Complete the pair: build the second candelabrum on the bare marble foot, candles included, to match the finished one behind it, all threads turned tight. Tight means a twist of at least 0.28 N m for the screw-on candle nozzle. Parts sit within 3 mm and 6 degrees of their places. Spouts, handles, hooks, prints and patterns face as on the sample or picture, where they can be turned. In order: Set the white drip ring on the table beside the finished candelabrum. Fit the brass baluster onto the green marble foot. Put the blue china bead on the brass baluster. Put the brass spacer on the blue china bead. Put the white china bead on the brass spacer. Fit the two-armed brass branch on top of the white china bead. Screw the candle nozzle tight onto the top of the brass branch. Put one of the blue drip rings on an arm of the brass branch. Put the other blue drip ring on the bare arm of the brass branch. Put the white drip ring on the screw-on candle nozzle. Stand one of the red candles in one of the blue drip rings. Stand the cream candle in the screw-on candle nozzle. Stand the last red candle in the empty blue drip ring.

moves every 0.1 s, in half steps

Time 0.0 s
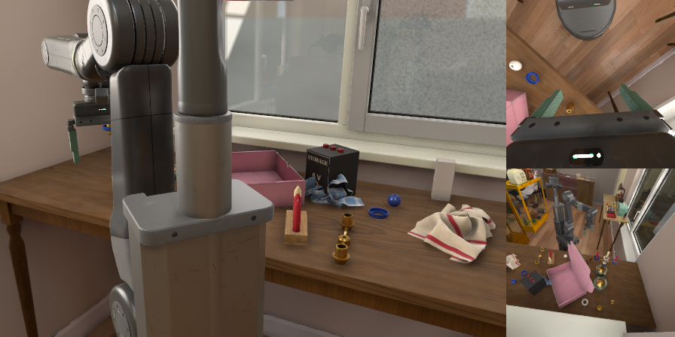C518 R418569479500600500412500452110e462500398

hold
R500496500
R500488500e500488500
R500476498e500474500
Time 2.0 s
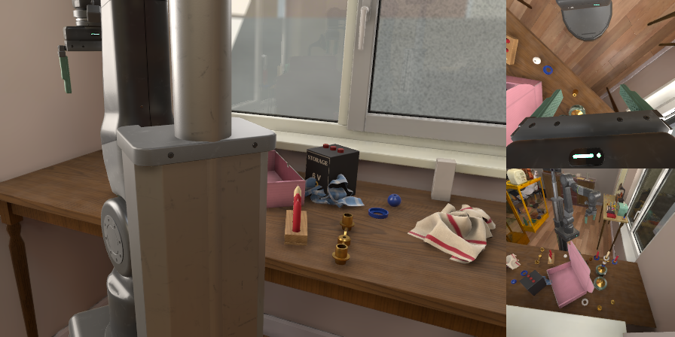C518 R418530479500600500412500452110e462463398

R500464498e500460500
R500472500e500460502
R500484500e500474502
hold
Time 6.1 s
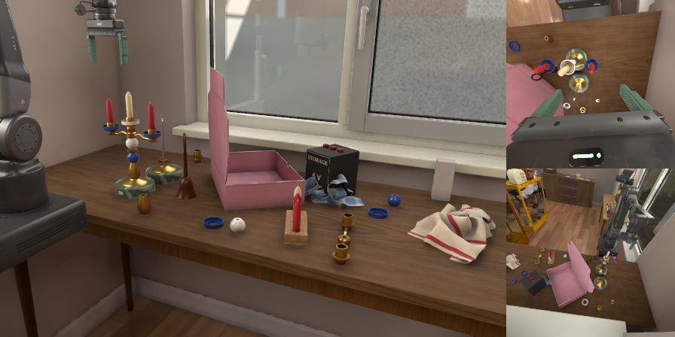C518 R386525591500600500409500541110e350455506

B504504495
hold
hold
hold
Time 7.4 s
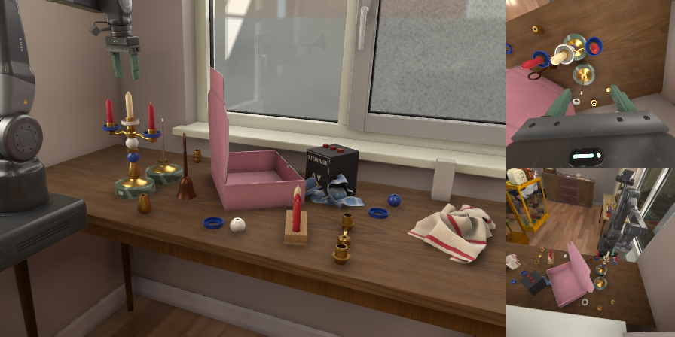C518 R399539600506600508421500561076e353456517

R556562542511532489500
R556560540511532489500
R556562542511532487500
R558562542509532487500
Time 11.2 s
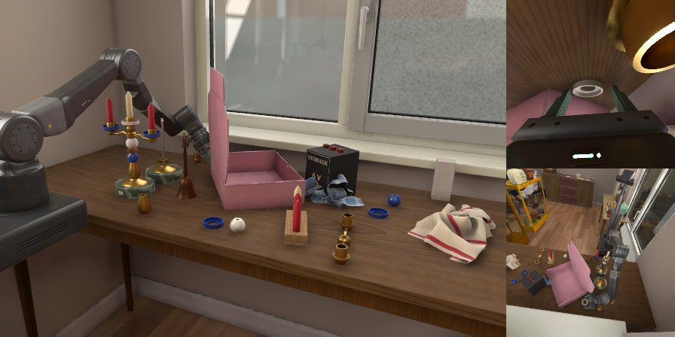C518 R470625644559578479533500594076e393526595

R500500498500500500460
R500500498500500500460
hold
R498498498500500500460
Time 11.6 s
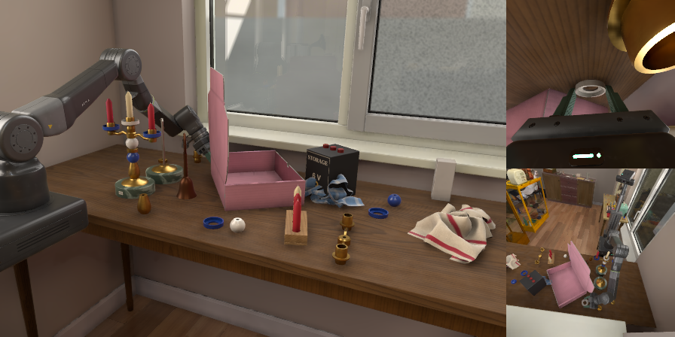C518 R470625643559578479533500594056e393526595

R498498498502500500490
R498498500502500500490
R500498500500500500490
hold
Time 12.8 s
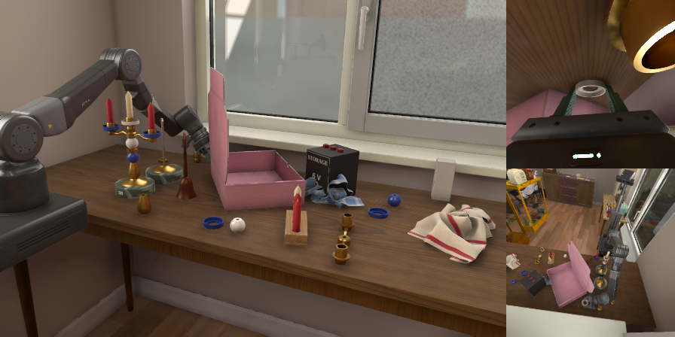C518 R470625643559578479533500594056e393526595

hold
hold
hold
R490488501
R479474506
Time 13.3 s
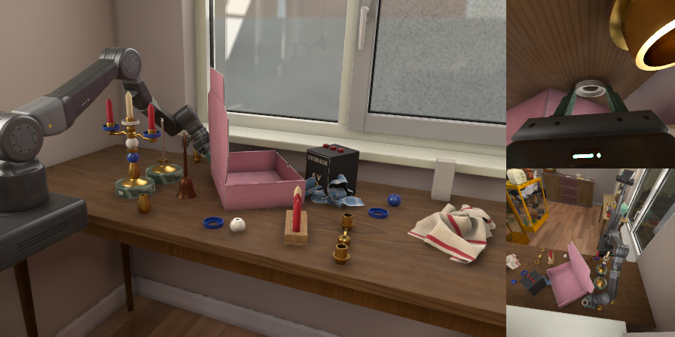C518 R469624643559578479533500594056e393524595

R461456508
R443444506
R422448494
R408462478
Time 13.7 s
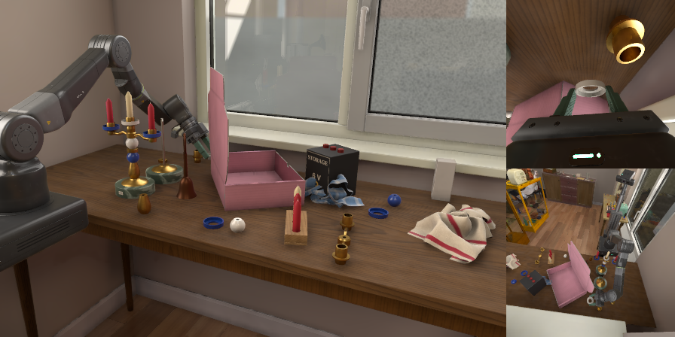C518 R457614644559578479533500594056e385514593

R401476471
R397486469
R395494466
R395498466
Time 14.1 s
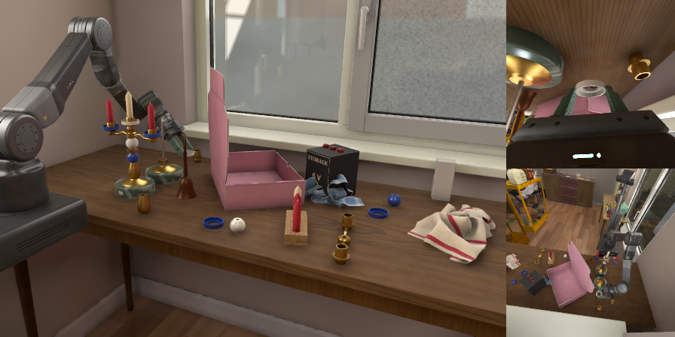C518 R437611638559578479533500594056e372502590

R397500467
R397500469
R397500469
R397500467
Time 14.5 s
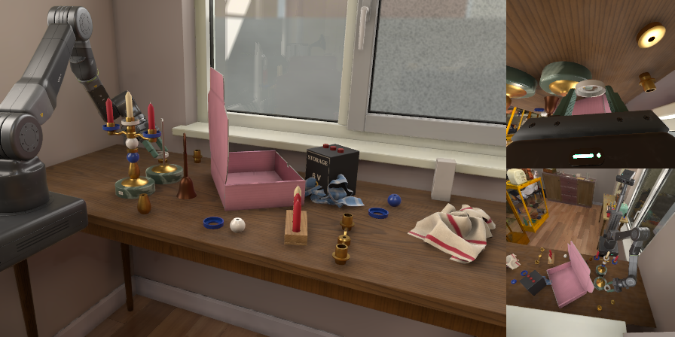C518 R411611630559578479533500594056e358495587

R397500467
R397504467
R399514469
R403524469
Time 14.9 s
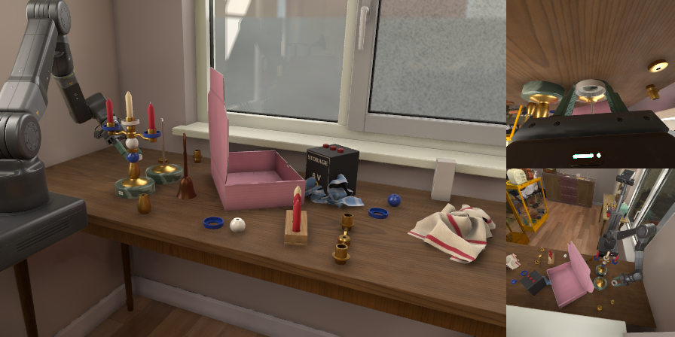C518 R388612623559578479533500594056e344491585

R412532472
R424536476
R448530482
R469518489
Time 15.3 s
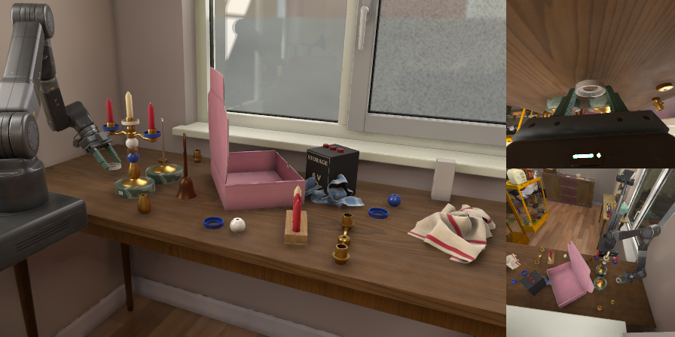C518 R372619619560578479533500594056e333494586

R487508493
hold
hold
hold
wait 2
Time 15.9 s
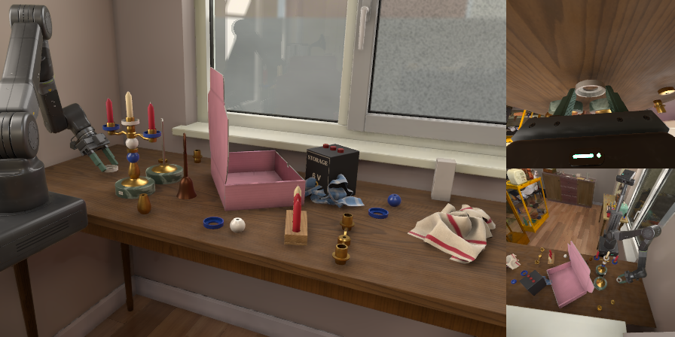C518 R370621618559578479533500594056e331495586

R504498496
hold
hold
hold
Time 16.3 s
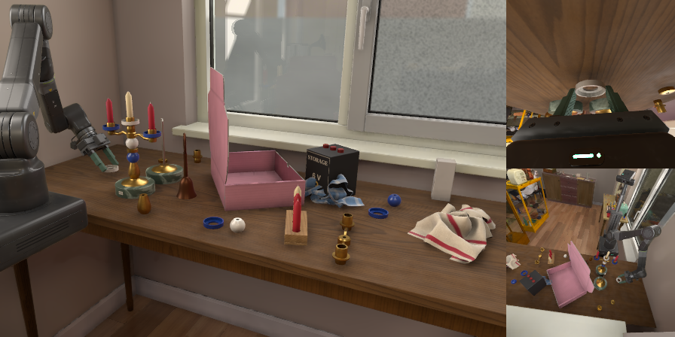C518 R370621618559578479533500594056e332495586

R500506498
R500514498500500498500
R500518498
R500516498500500500518
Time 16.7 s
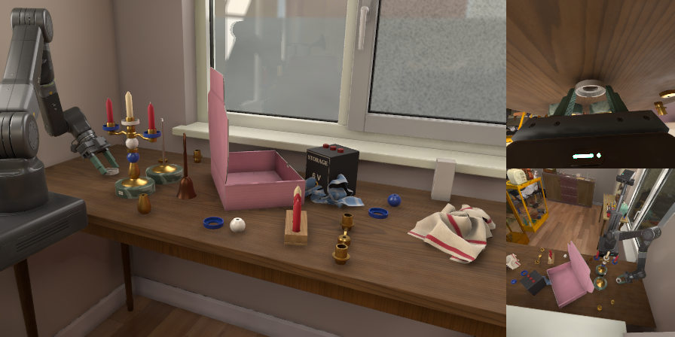C518 R370624618560577479533500594056e331497588

R500510498
hold
hold
hold
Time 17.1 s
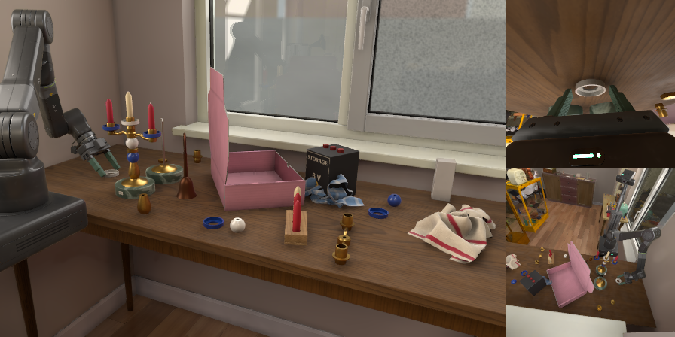C518 R370625618560577479533500594074e331498589

hold
hold
hold
R502486498
R501472494502500502486
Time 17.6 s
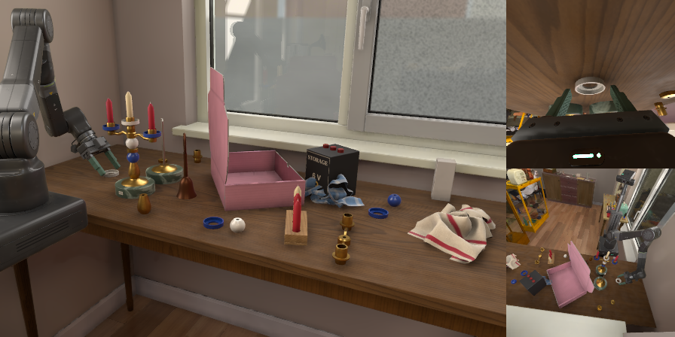C518 R370624618560577479533500594074e331498588

R498456482503498506500
R494446467505494513500
R489436449508490523500
R487432434509488529500
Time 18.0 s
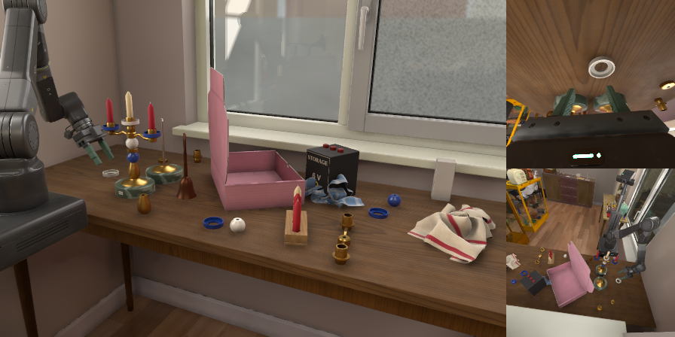C518 R368611609550586486528500596060e334484576

R488434428509488531500
R488438428507488531500
R490438426506488533500
R494440421506490533500
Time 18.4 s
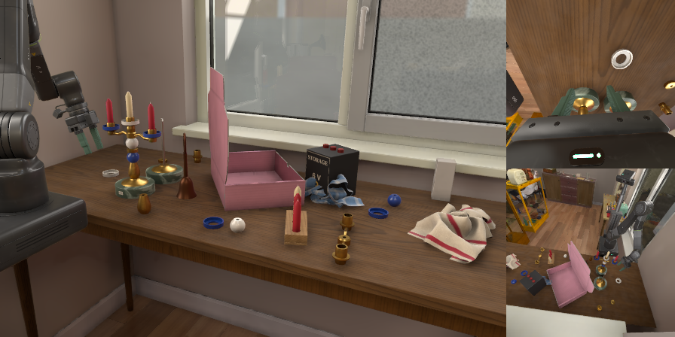C518 R366597593528596495519500598060e341466550

R499446415506492533500
R506450412504494535500
R514458411505500533500
R522466412505504531500
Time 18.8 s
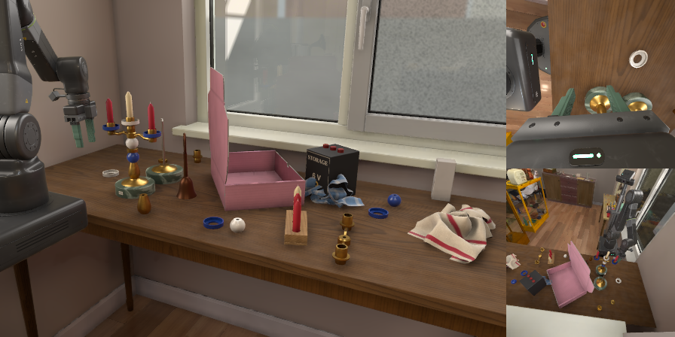C518 R368587574503600501516499599060e348457521

R529474419503504530500
R534480427503506528500
R539488436503508528500
R545494440503508528500
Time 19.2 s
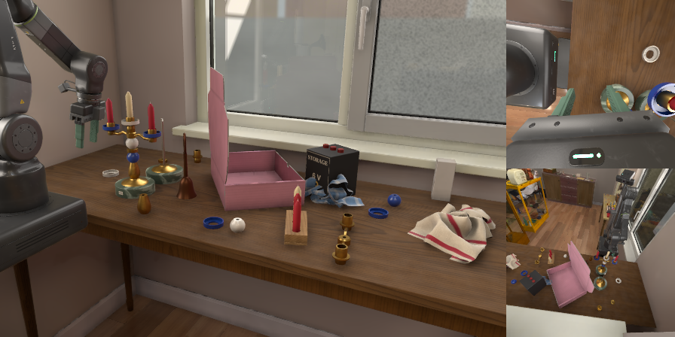C518 R374583559483598504520499598060e350455506

R554500446505508529500
R560508448505506529500
R569522453505502529500
R575534458505496531500
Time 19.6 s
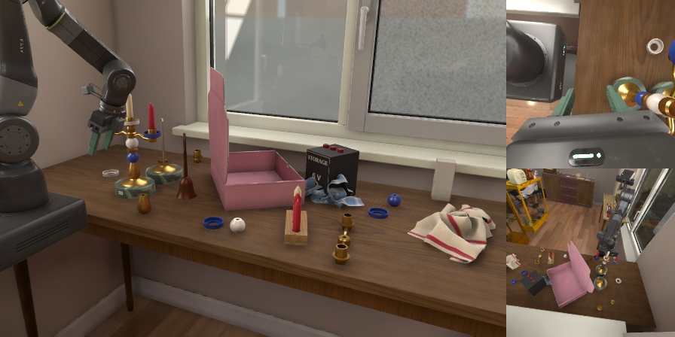C518 R389586547459591511524499597060e360456515

R579542462505490531500
R580548464505488531500
R580554466503484528500
R576556470503482528500
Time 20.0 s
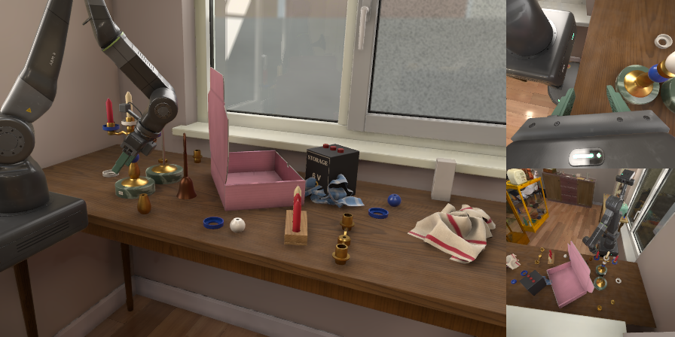C518 R407596540438578509513499599060e393467527

R569552473501484526500
R559546478502486522500
R540532484500488514500
R523520490499492508500
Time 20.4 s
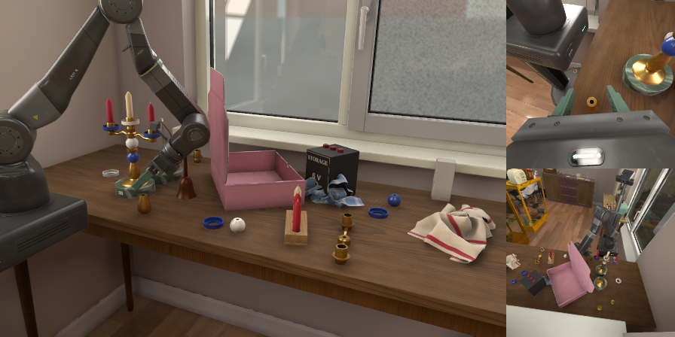C518 R419605536427568503504500600060e416483532

R509508495
hold
R498498500
hold
hold
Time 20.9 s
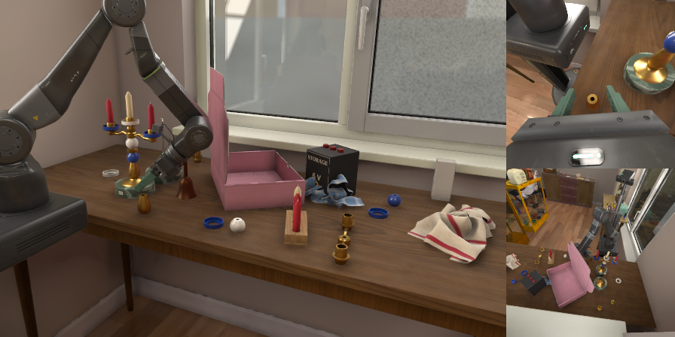C518 R420606535426567502503500600060e418485532

hold
hold
R496500502
hold
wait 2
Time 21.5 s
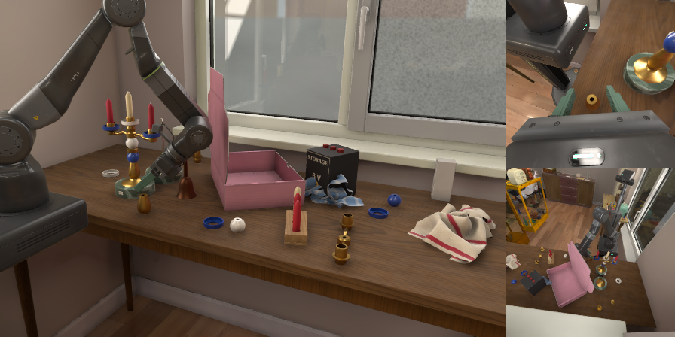C518 R420606536426567502503500600060e418485532

R496510500
R498524500
R498542500
R498556500
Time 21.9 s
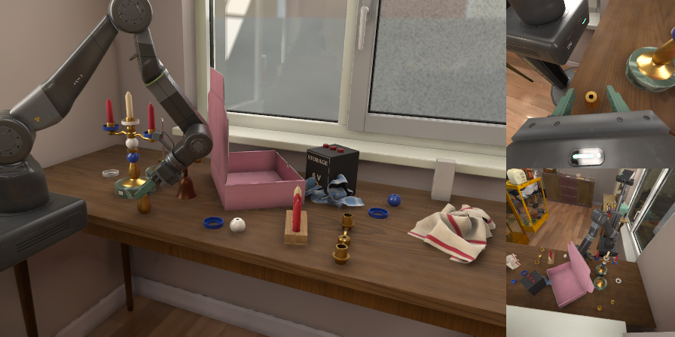C518 R420613536426567502503500600060e421489534

R500556500
R498548500
R496534500
R498522500
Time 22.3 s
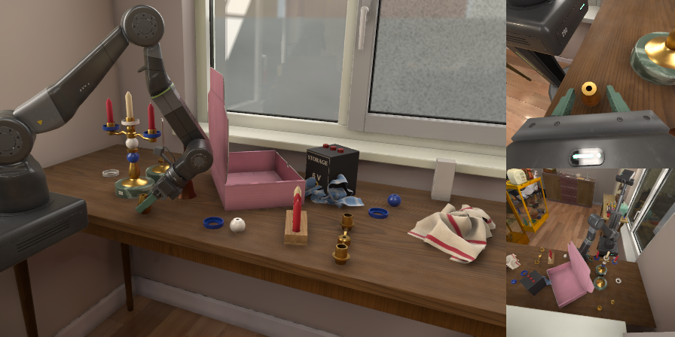C518 R420623536426567502503500600060e428497537

R498510500
hold
hold
R498500498502500500460
R498500498502500500460
